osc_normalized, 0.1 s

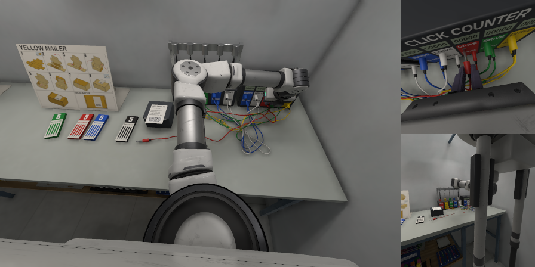R 804 -286 86, 50 -1 -87, 0 -100 1, 13. Base. Head 4 54. Camera 243 5 583, 59 4 -81, 6 -100 0

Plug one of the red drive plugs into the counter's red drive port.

[0.035, 0.000, 0.000, 0.000, 0.000, 0.000, 0.99, 0.000, 0.000, 0.000, 0.000, 0.000]
